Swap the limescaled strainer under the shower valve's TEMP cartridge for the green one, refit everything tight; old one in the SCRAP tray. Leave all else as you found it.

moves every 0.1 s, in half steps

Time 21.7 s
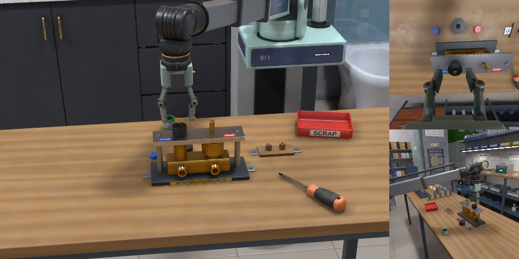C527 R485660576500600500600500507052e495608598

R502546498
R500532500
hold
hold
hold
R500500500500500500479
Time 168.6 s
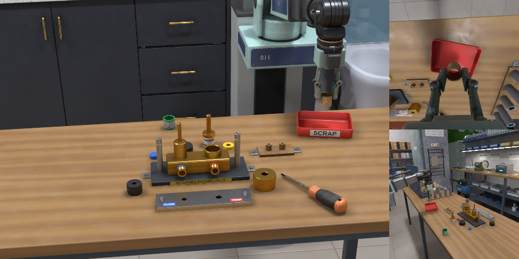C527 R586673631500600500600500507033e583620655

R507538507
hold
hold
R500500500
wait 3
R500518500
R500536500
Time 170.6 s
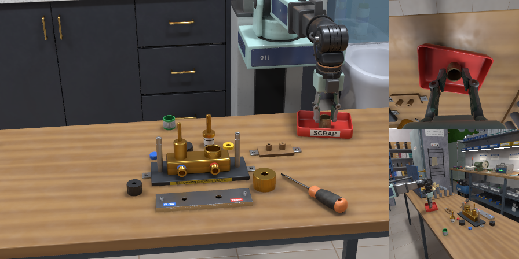C527 R586690632500600500600500507035e584635657

hold
hold
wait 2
R500476500
R496450501
R478434501
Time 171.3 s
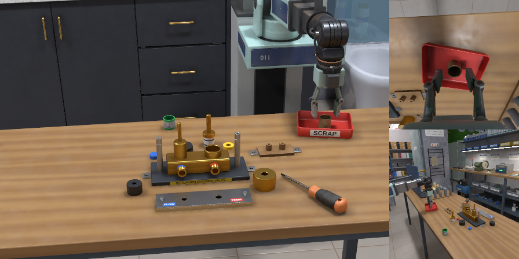C527 R586685632500600500600500507050e584632657

R452434503
R418448505
R392462507
R376478509
R370488510
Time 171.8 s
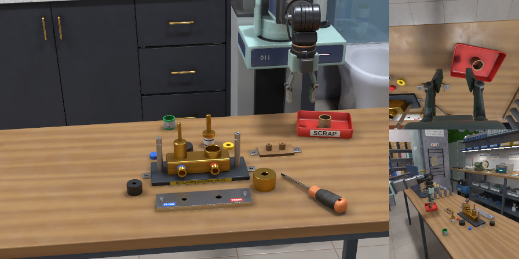C527 R565675633501600500600499507050e569623658

R368496511
R366498509
R366500509
R368500509
R368500509
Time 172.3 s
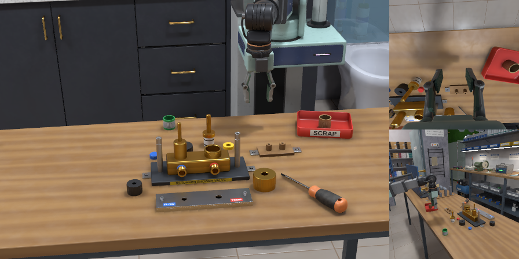C527 R539675635501600500600499507050e544623659

R368500509
R366500509
R366500511
R368500511
R368502511
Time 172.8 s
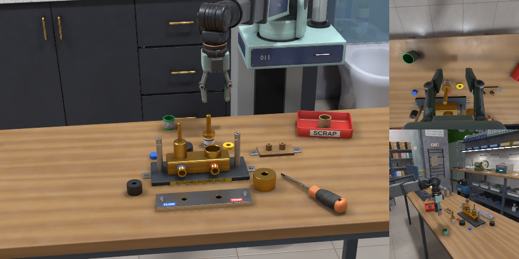C527 R510675637501600500600499507050e519623660

R368504509
R370506508
R380514509
R396524508
R426536506
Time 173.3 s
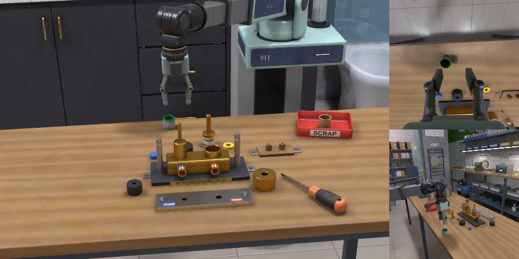C527 R481678639501600500600499507050e496624660

R454542503
R480532501
hold
R498504500
hold
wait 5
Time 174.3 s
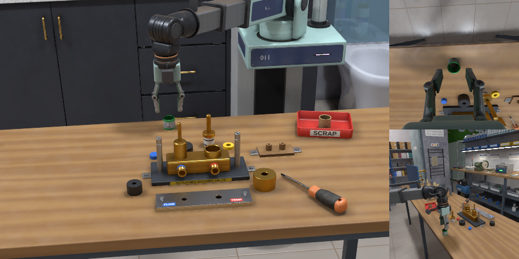C527 R476683640500600500600500507050e491629660

R500518500
R500534498
R500544498
R500540500
R500526500
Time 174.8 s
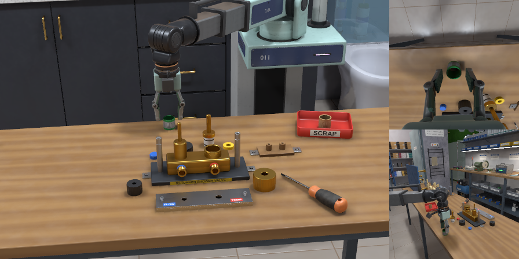C527 R476689639500600500600500507050e491634660

hold
R500502500
R500500500500500500480
hold
hold
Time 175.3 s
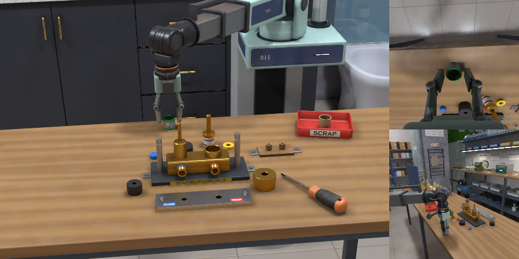C527 R476691639500600500600500507035e491636660

hold
hold
hold
R502472498
R504444489
R515418467
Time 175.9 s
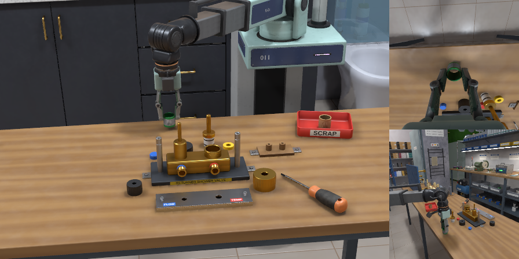C527 R477687639500600500600500507033e491632659

R527412441
R539420415
R549436397
R553456386
R554468382
